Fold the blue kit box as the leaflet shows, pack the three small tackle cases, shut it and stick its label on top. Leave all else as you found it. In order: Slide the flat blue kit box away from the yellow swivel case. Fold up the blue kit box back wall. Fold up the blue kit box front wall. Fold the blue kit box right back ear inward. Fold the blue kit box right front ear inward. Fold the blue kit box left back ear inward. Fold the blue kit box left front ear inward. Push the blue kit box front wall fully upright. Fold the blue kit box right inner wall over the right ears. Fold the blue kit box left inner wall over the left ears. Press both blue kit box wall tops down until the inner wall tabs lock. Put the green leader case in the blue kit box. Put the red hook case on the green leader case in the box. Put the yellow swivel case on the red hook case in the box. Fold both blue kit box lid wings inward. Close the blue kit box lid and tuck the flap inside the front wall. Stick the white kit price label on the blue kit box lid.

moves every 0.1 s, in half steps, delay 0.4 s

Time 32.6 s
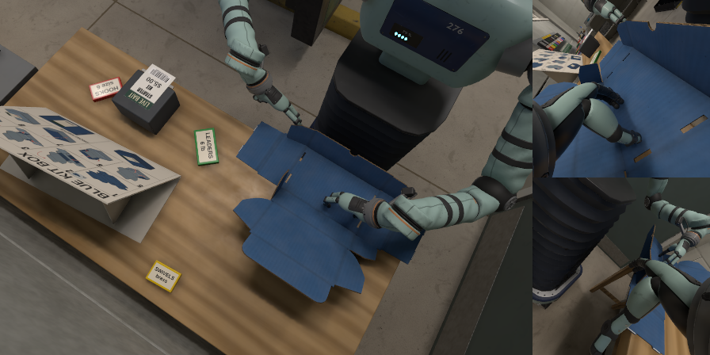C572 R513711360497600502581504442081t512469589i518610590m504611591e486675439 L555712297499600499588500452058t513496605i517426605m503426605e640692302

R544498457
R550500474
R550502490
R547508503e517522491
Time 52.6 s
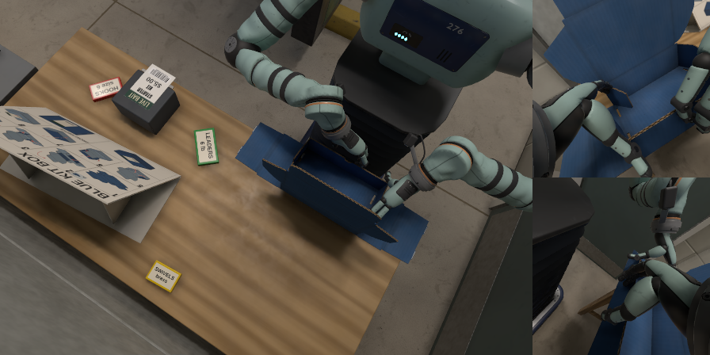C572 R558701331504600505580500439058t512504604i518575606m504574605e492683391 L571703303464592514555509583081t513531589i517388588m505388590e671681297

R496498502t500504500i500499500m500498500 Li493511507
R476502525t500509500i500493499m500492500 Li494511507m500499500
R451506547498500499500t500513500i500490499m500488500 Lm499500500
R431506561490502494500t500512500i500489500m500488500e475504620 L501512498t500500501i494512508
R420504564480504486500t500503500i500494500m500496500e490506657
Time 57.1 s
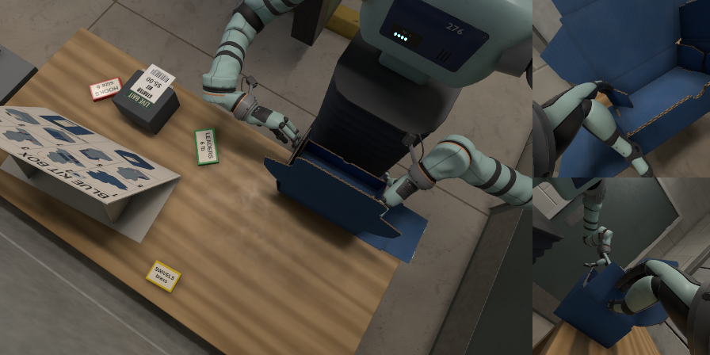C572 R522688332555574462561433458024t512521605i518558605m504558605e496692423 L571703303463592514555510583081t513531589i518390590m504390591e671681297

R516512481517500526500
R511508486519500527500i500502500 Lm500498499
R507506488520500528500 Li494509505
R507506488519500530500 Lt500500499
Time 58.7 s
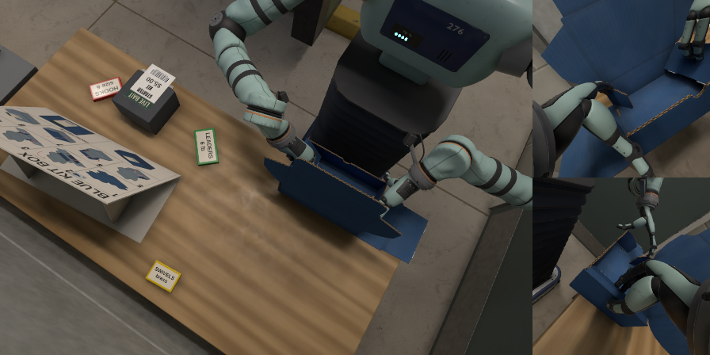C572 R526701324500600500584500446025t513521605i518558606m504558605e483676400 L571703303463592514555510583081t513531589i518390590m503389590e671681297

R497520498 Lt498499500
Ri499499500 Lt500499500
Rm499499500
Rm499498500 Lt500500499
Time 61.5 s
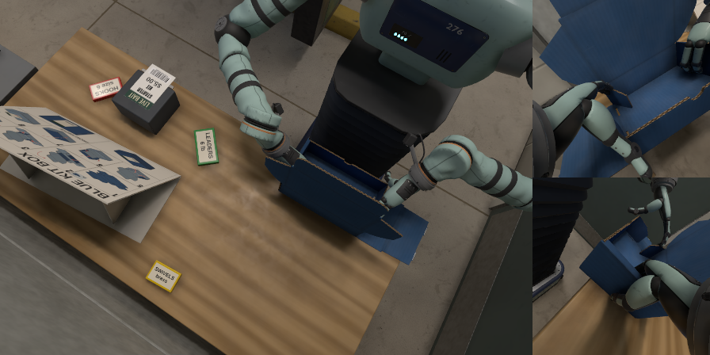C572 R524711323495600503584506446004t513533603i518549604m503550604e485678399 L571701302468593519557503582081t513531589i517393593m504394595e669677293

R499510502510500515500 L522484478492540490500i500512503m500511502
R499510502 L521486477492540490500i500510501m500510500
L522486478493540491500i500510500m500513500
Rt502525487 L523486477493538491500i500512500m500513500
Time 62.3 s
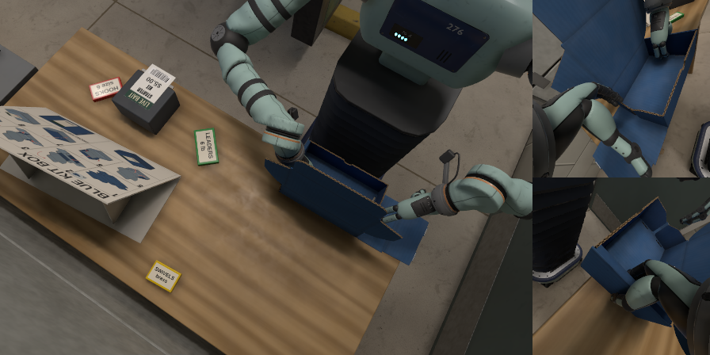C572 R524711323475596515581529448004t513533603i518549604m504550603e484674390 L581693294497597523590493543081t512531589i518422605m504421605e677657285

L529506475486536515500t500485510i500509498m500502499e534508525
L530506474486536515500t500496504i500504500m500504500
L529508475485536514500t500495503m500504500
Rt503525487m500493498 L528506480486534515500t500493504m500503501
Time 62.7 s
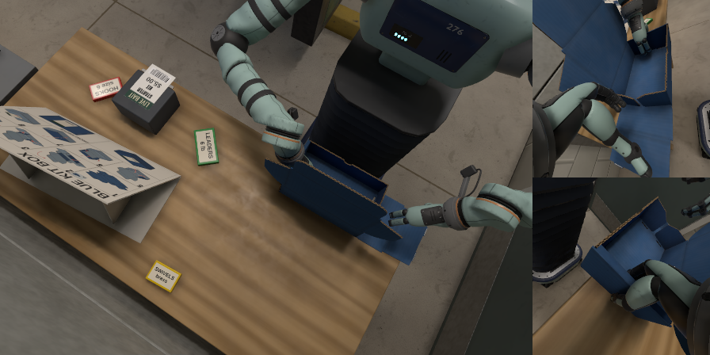C572 R524711323475596515581529448004t513533603i518549604m504550603e484674391 L587692288501599513599497514080t512531589i518438605m504439605e683653288

L532506501494522522500t500489506
L538508523501508529500t500491505
L542508532505502531500t500492504
L541508534507500532500t500489503
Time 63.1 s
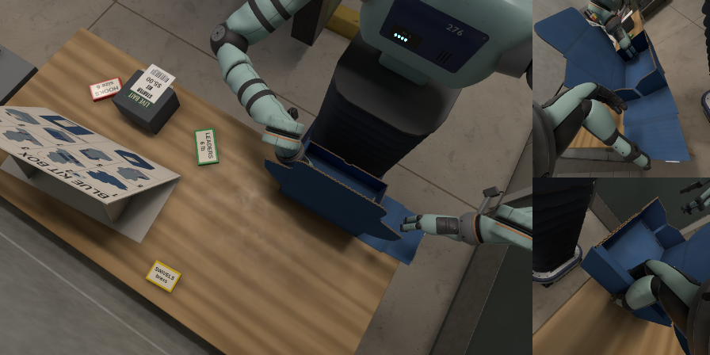C572 R524711323475596515581529448004t513533603i518549604m504550603e484674390 L592694282493600505599508489069t512523596i518443605m504441605e689654292

L539508532507500532500t500488502
L539510532507500532500t500490501
L539510532508500530500t500490500
L538512530507500532500t500489500
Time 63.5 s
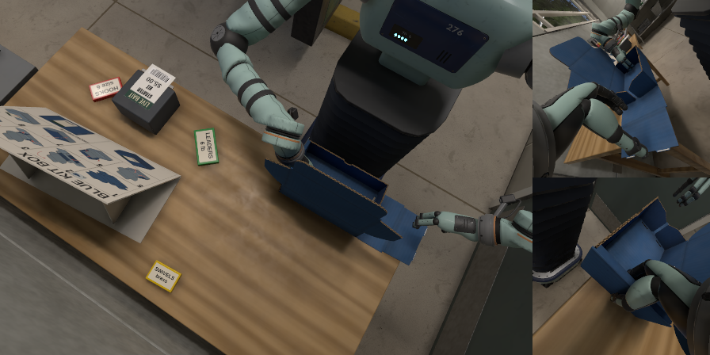C572 R524711323475596515581529448004t513532603i518549604m503550603e484674390 L600696285473596505594527480058t512512602i518443605m504442606e699657303

L541534513505496538500t500489500
L546560497505490543500t500489500
L547570491506488545500t500488500
L546572490507488544500t501491499i500505499m500503499e437580563
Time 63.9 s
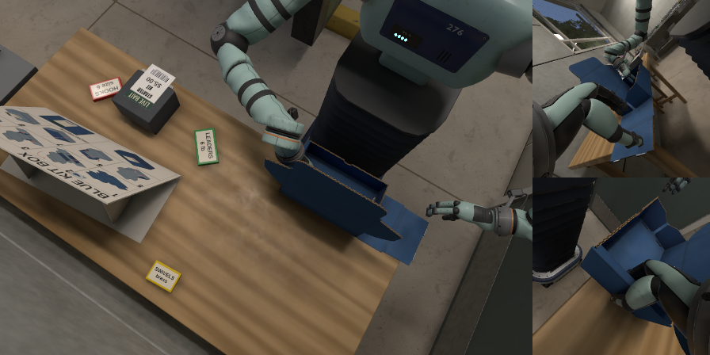C572 R524711323475596515581529448004t513532603i518549604m503550603e484674390 L609698293448585511583553483042t512497605i518443605m504442606e708670328

L539572489506490541500t502482496i500512497m500507498e416582548
L527572490505492535500t500497500i500499500m499500500e386588535
L504574493502496520500m500498501e395568512
L482570494501500505500m500496501e433538488
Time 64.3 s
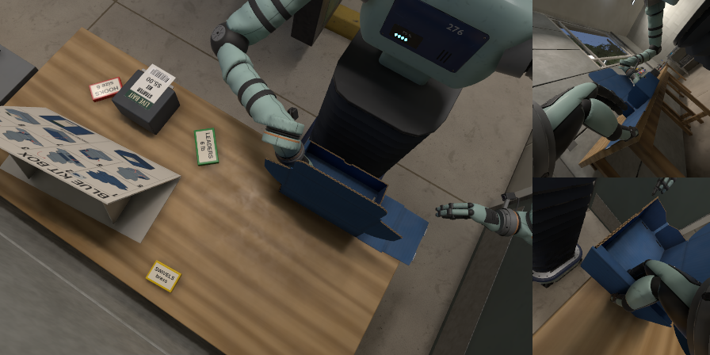C572 R524711323475596515581529448004t513532603i518549604m503550603e484674390 L618710293422562509561578491029t513484605i518443605m504442606e699687346

L463546496e458520484
L450524503
L438508507
L439500508
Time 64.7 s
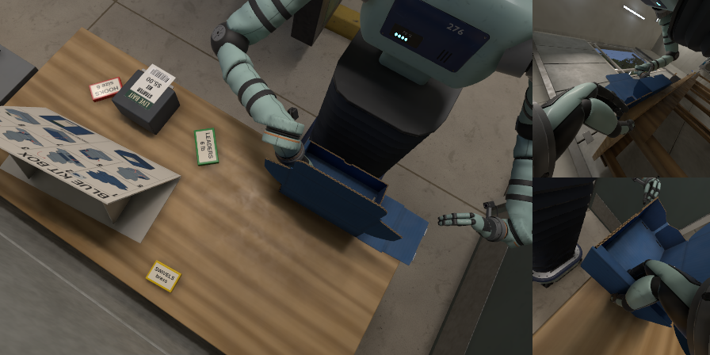C572 R524711323475596515581529448004t513532603i518549604m503550604e484674390 L623724291410543505543590496019t513477604i518445605m503444605e682700351

L462496505
hold
L500498500
hold
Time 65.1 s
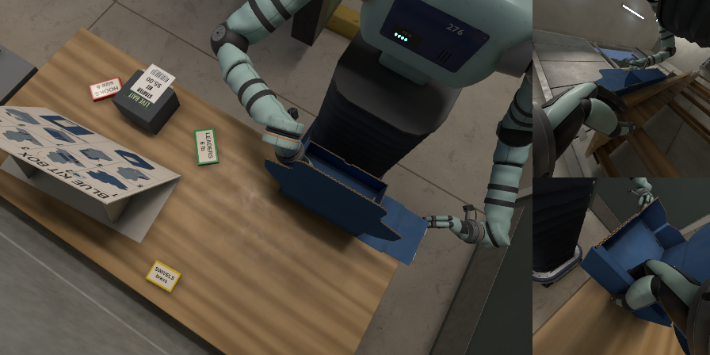C572 R524711323475596515581529448004t513532603i518549604m503550603e484674390 L610731292410543506543590497024t513479605i518443605m504442605e671705350

hold
hold
hold
hold
hold
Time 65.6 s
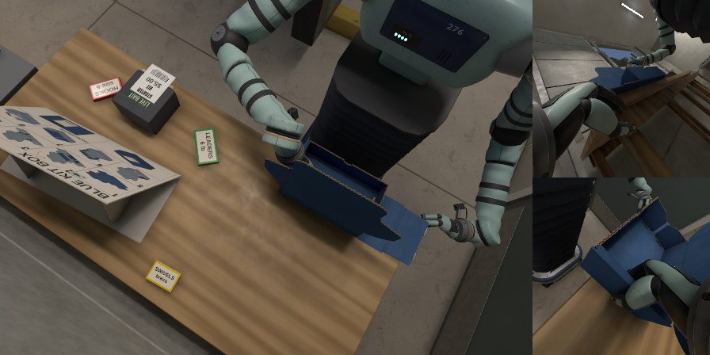C572 R524711323475596515581529448004t513532603i518549604m503550603e484674390 L607731292410544506544590496024t513479605i518443605m504442605e670705350

L507466497499498490500
L510432494499498478500
L506422494499504474500
L497422493498508476500
L488424493497512477500
L479426492498516480500
L469430493498520485500
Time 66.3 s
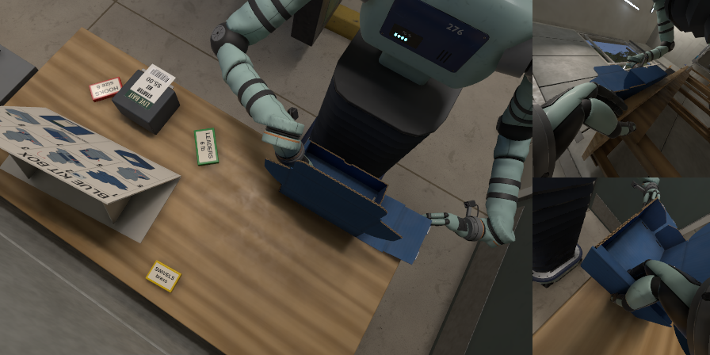C572 R524711323475596515581529448004t513532603i518549604m503550604e484674390 L609720291417556506556583496024t513479605i518443605m504442605e677702352

L464436495497522489500
L456442499498522492500
L450446503499524495500
L444454504499524495500
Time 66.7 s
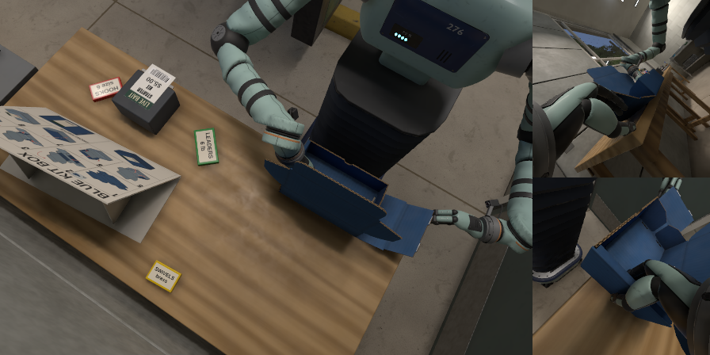C572 R524711323475596515581529448004t513532603i518549604m503550604e484674390 L606706290427568513567574488024t513479605i518443605m504443605e684699345

L440460506498522496500
L438466510499522497500e453496439
L436472513499520497500
L449484516498512499500
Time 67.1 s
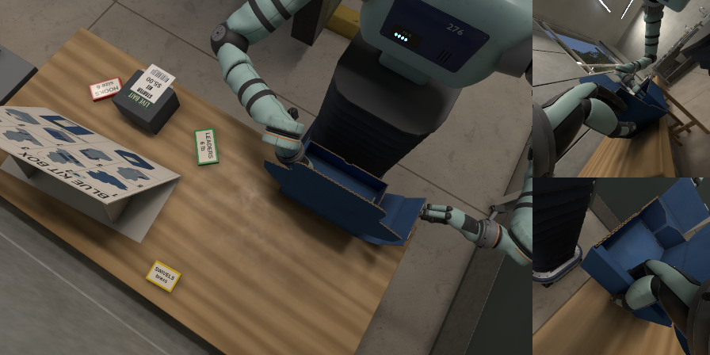C572 R524711323475596515581529448004t513532603i518549604m503550603e484674390 L594693290436573525568568473024t513479605i518443605m504443605e682694324

L465494516
L470500515498500496500m499499500
L471506513494500490500
L473510510490498482500m500499500
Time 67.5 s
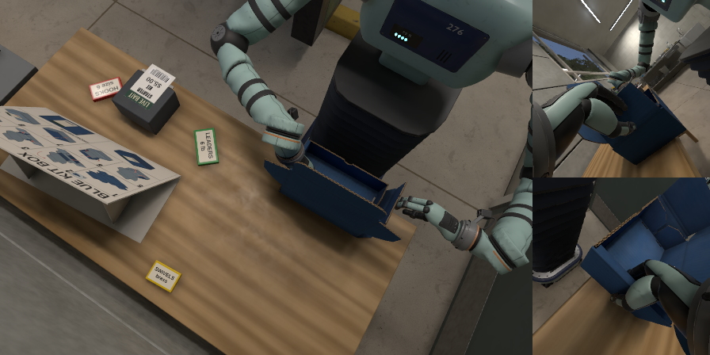C572 R524711323475596515581529448004t513532603i518549604m503550603e484674390 L581688293442575533565567463024t513479605i518443605m504443605e672693313

L477514507487498476500
L480512507484500472500
L484510504483500469500i500498501
L487508502483500469500
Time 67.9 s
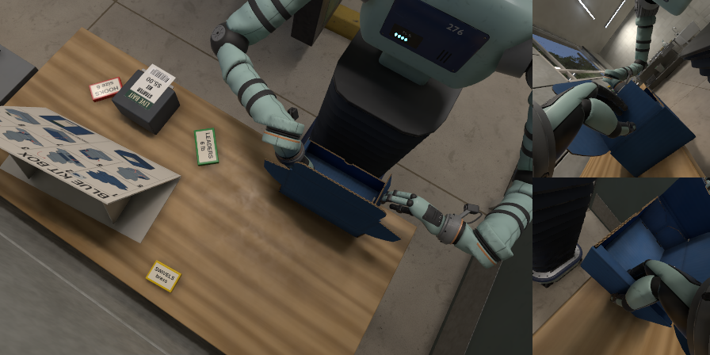C572 R524711323475596515581529448004t513532603i518549604m503550604e484674390 L576689296446579531568562461024t513479605i518443605m503442605e669693311

L489506503482500471500
L490506501482500471500i500499500m500501500e476472462
L491508499484500472500
L492510498484500472500
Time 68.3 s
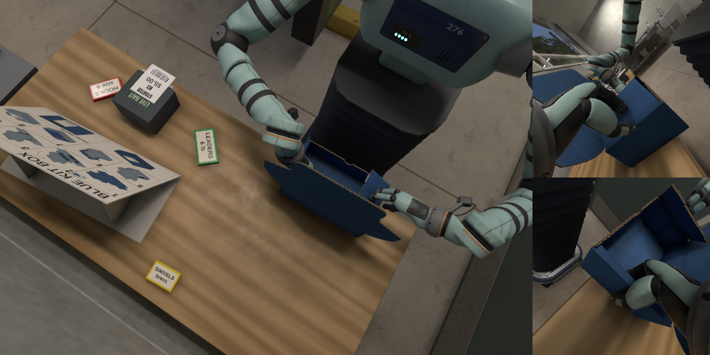C572 R524711323475596515581529448004t513532603i518549604m503550604e484674390 L572693297468593519580537454024t513479605i518443605m503442605e666686300

L493512496484500472500
L497516493489502479500
L500524493494504490500
L501528494498504496500i500501500m500499501
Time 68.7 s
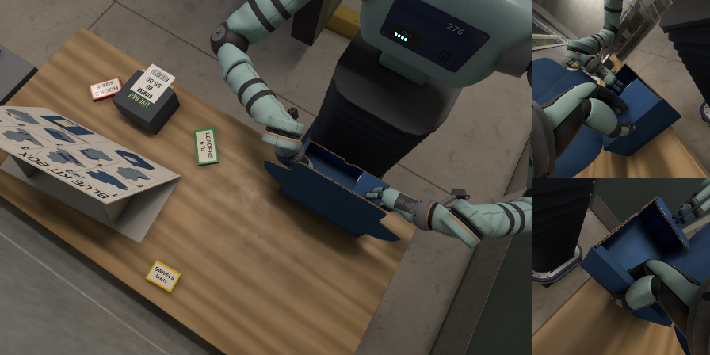C572 R524711323475596515581529448004t513532603i518549604m503550604e484674390 L571694296486599508586516451025t513479605i518441605m503442605e662681294

L502532492498504496500
L500538493m500499501
L499538495500500500500
L500536493
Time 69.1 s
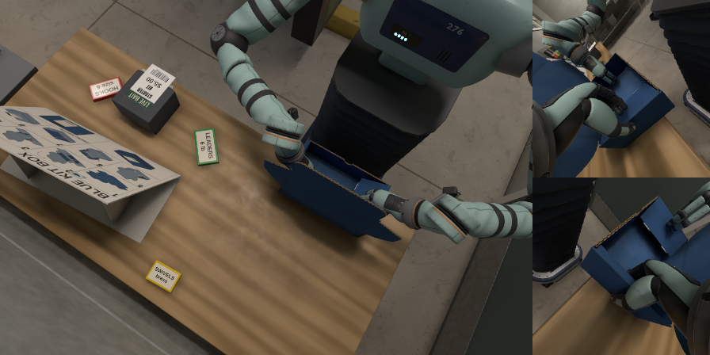C572 R524711323475596515581529448004t513532603i518549604m503550604e484674390 L570698295499600501586501448024t513479605i518441605m504443604e658677289

L501534494e498524520
L502522497i500502500m500502500
hold
L504504498i500505499m500504500
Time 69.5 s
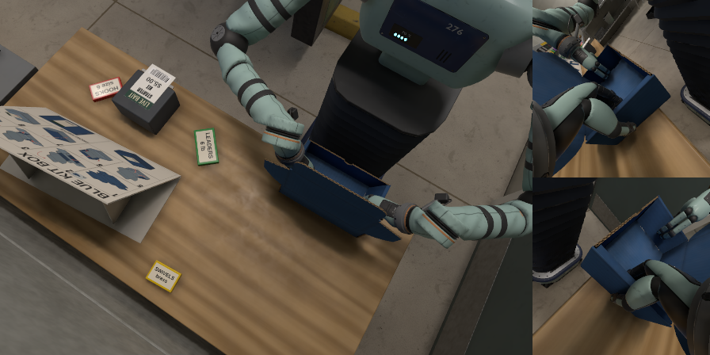C572 R524711323475596515581529448004t513532603i518549604m503550604e484674390 L570707293500600500585500447026t513479605i518441606m504441606e657681292

Li499506499m500505499
R499508502502500504500 Lt500497500i499504499m500503499
R498508503497500493500 L507504497t500495500i500502500m500502500
R497506505492500486500 L508504495t500495500m500501500
R495506504490500482500 L508504495t500496500i500502500
R495504504487500478500 L508504495t500495500m500502499
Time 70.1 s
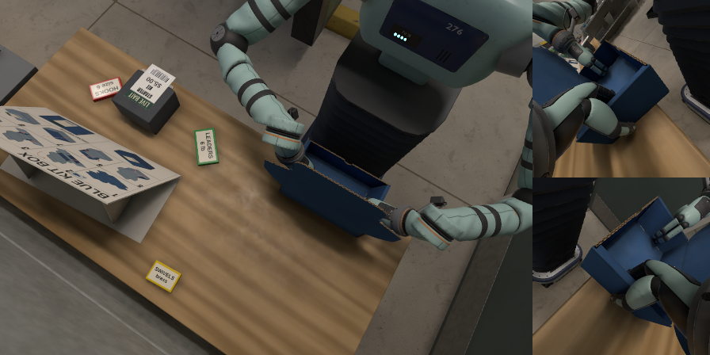C572 R524711323475596515581529448004t513533603i518549604m503550604e484674390 L569709293500600500585500447027t513479605i518439606m504439606e657683294

R495504504487502478500 L508506495t500495500m500502499
R498502503489502479500 Li500503499m500502499
R498502503493500489500i499485493m501492496 L507504497t501491497i499511498m500506499
R499504502498500496500 Lt502480491i499519495m500510497
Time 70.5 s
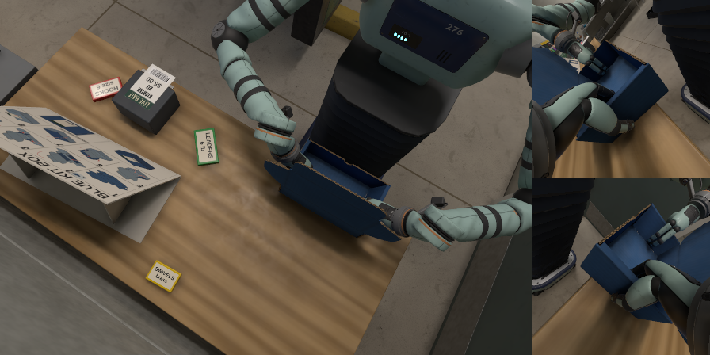C572 R524711323488599507584514447004t513533603i518549604m503550604e485678398 L570709293499600500585500447025t513474605i518437606m504437606e657683294

Rt503523489i499484493m500491496 Lt503472486i499525493m500514497
Lt503474487
hold
Lt503475487i499519494m500508498
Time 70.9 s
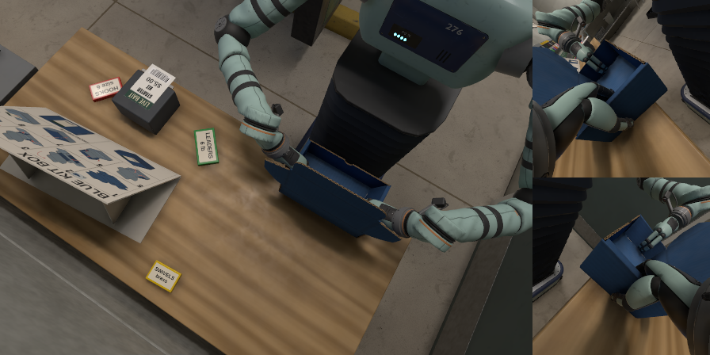C572 R524711323500600500584500446004t513534602i518550604m503551604e486680402 L570710293499600500585500447023t513471605i518436606m504436605e658683294

Lt503475487m500505499
Lm500504499
hold
hold
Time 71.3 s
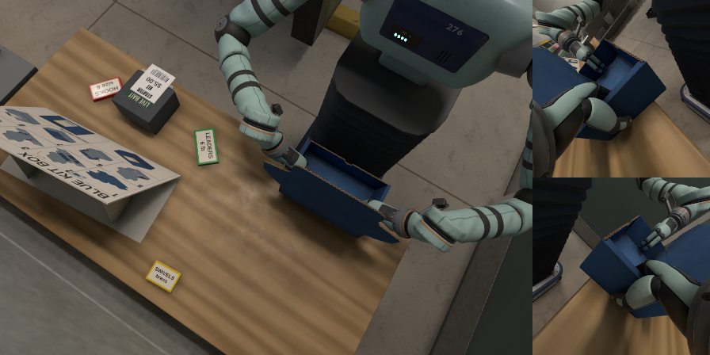C572 R524711323500600500584500446004t513534603i518550604m503550604e486680402 L571710292500600500585500447009t513467603i518445604m504444604e658683294

R489502479e509504482 L488498481m500504498
R476500458e510500464 L478498459
R472500449 L472498449500502500500
R472500449500502500500 L471498448i499515495m500506498
R476500458 L474498454499502502500
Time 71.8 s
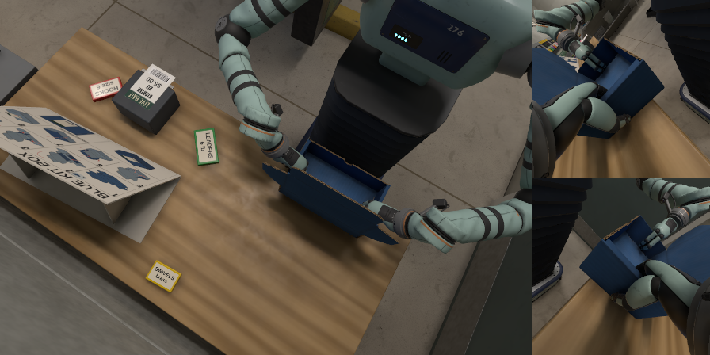C572 R524711323500600500584500446004t513533603i518549604m503550604e485680402 L571710292500600500585500448004t513464602i518448604m504447603e658683294

R482500468497502501500 L480498467
R490502485491500504500 L490500485492502505500
R498506496483500509500 L499504497487502511500
R502508504473500514500 L502506504477500519500
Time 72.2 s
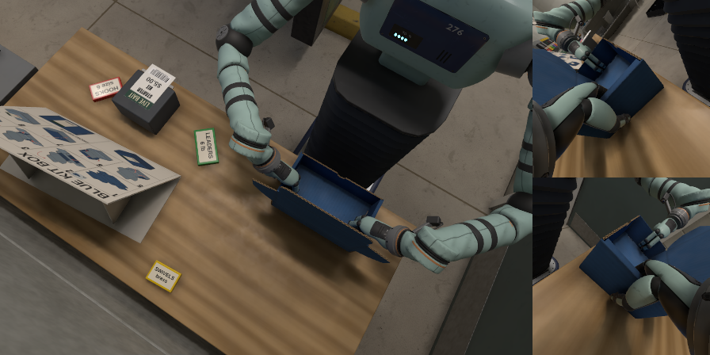C572 R518711311500600501584500445004t513533603i518549604m503550604e487678392 L565710280500600500585500447004t513463602i517447604m503446603e649679290

R503508507463500520500 L503506507467498524500e532546545
R503510507460500520500 L503506507465498528500t504478489m501507497
R502510504460502520500 L504508505465500528500
R502508504463502520500e538546553 L502508504466498526500
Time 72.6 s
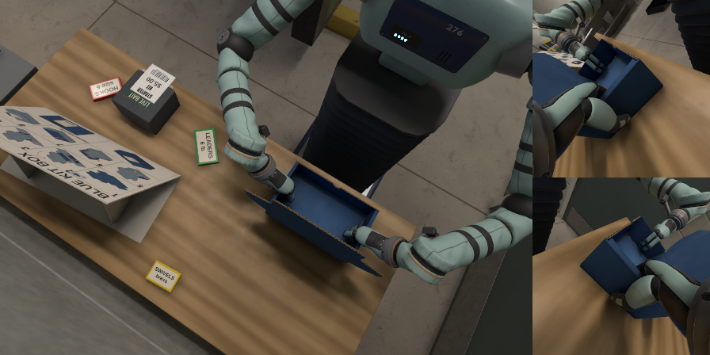C572 R516711308497600494584499445004t513533603i518549604m503550604e488679392 L563710277496600495584501445004t513463602i517447604m503447604e649680290

R502506504466502517500 L502510504470498524500
R501510503473502514500t504525487 L503514502474498520500
R498516503477500512500 L504516500482500515500t504475487i500514494m500504498
L503520499488502512500
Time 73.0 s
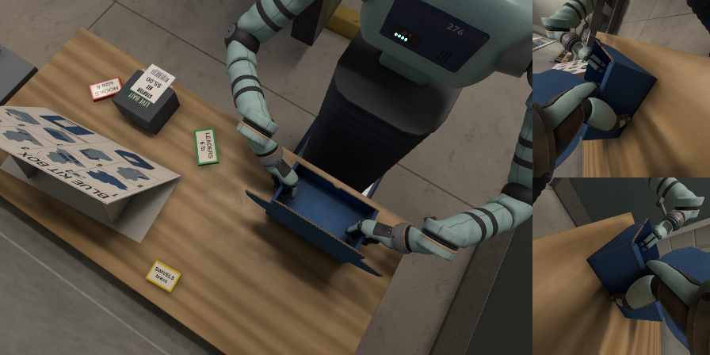C572 R516711308481591463584495445004t513533603i518549604m503550604e494690406 L563711277474591468584505446004t512464602i517448604m504447604e658691303

hold
R497520501
L504520498491506507500
hold
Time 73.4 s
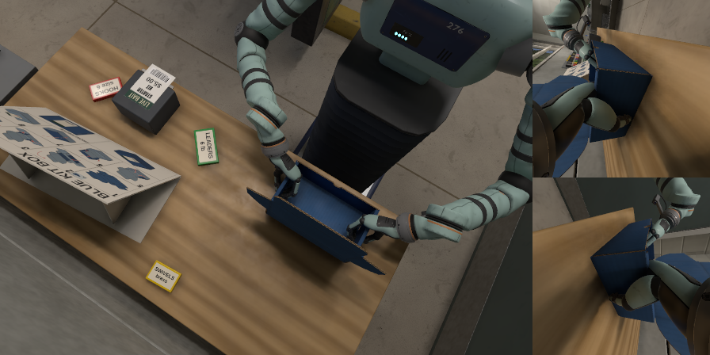C572 R516710308474584452583494444004t514532604i519548604m503549604e497693409 L563710277466583456585506447004t513465603i517449604m504448603e660694308

Rt501518492i499491496m501495498 Lt502483493i499509497m500503499
Rt500504498i500498499m500499499 Lt500496499i500502500m500501500
Rt500499500i500501500m500501500 Lt500501500i500499500m500499500
Rt500499500i500501500m500501500 Lt500501500i500499500m500498500
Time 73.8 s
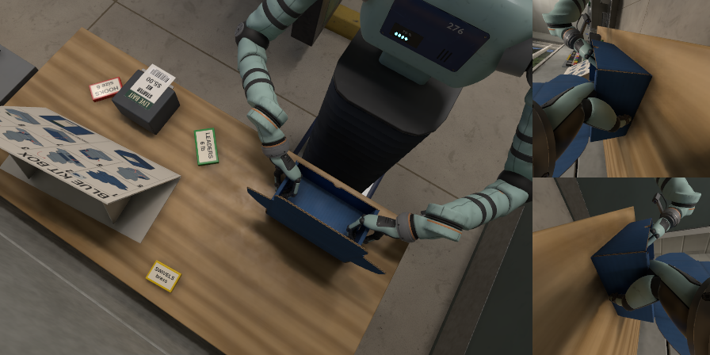C572 R516711308474584453582494444004t514532604i519548604m503549604e497693409 L563710277467584456585506448004t513465603i518449604m504447603e659695308

R498516503487496506500t500499500i500502500m500502500 Lt500501500i500498500m500498500
Rt500499500i500503500m500503500 Lt500502500i500498500m500497500
Rt499492500i500507501m500506500 Lt500508500i500495500m500496500
Rt499491500i499507501 Lt500511500m500496501
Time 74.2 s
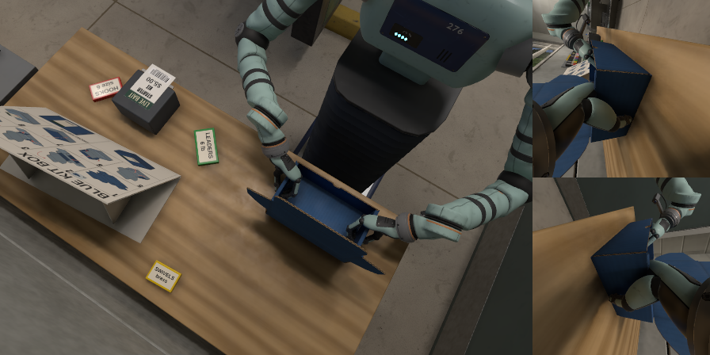C572 R516711308474584453583494444008t514530604i519549604m503550604e498693409 L562711277467583456585506448007t513467604i518448604m504447604e659695308

Rt499493500m500504501 Lm499498501
Rt499497500i499502501 Li499499501m499500501
Rt499500500
R495518501495496509500 L504518498490504501500
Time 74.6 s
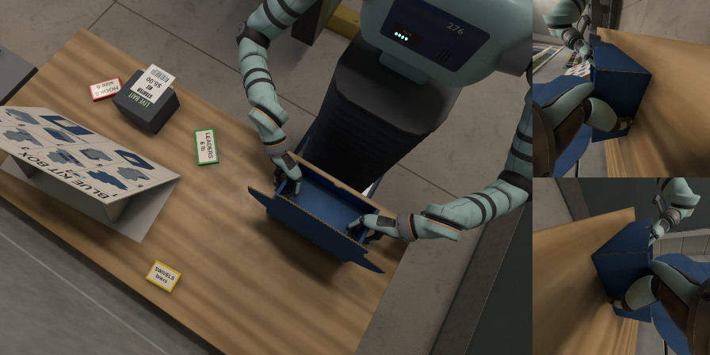C572 R517711308473583451583494444017t514525604i519554604m503555604e498693410 L563710277466583456585507447016t513472604i518444604m504443604e660695309

R495520501497496510500 L504520498489504498500
R496520500497498510500m501500500 L504520498488502497500t500500501
R496520500498498511500 L501522498488502497500
hold
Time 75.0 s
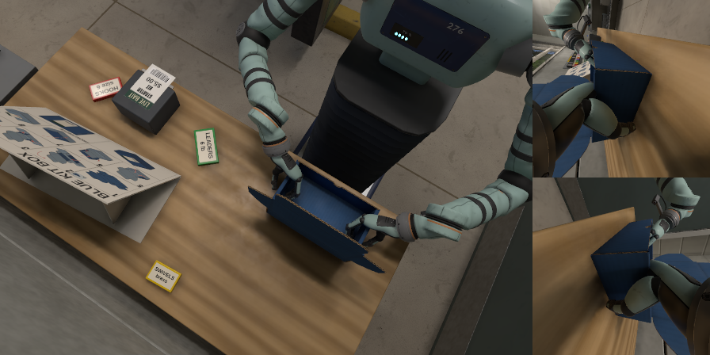C572 R517711308473583451583494444024t513521604i518558605m503557605e498693410 L563710277466583455585507447024t513479604i518442605m503442605e660695309

R496520500494498506500 L503520495
hold
hold
R496482500t500496500i500505500m500504500 L503480495t500503500i500496500m500497500
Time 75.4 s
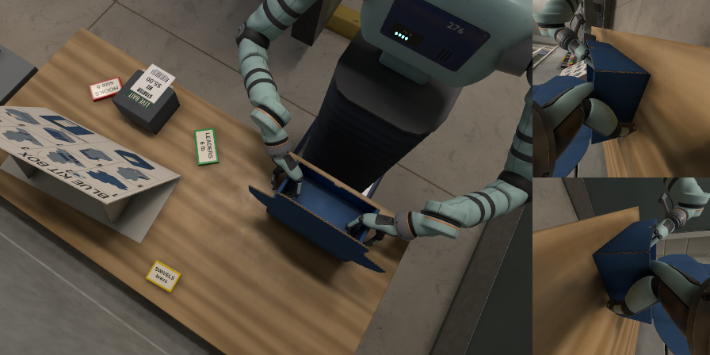C572 R516711309470583453583499445024t513521604i518557606m504557605e497693408 L563711278470583453585501447025t513479605i518442605m503442605e659695308

R496444500t500491500i500512499m500510500e486488496 L503440495t500509500i500491500m500491500e501486482
R498418499t500485500i500515500m500515500e480478486 L501416498t500514500i500486500m500486500e498478473
R503416507497500501500t500483500i500516500m500517500e475470480 L503416507498500503500t500517500i500483500m500483500e495470465
R501428517505512491500t500482500i500516500m500518500 L511428513512486500500t500518500i500483500m500482500e494470466
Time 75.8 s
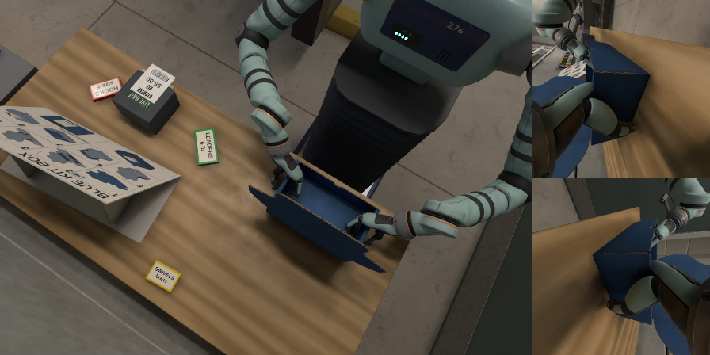C572 R516711309469583454583500445024t513521604i518557606m504557605e497693408 L563710278470583453585500447024t513479605i518442605m503442605e659694308

R497442524513524482500t501484500i500515499m500518500 L519444516526470495500t500518498i500486499m500482500e495474469
R495456532521534473500t500487499i500511499 L525458517536460494500t500513498i500491499
R491468539527540467500i500506499 L529468517542454492500i500493499
R492472542528544465500t500497499 L531472518543450491500
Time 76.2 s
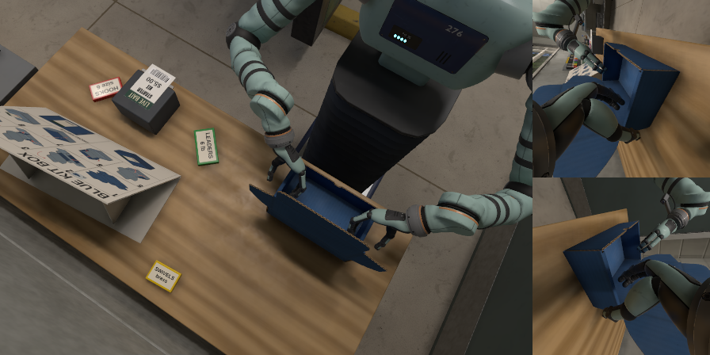C572 R516693310469583455581499442063t512502605i518578606m504578606e491686404 L564692278471583453587502450063t513498605i518422606m503423605e658688299

R492474544529544464500 L530476520543450491500
R490476543529544464500 L532476521545450492500
R491476539527540467500 L531478518542454492500e517466480
R495486525517524480500 L519486511526472495500
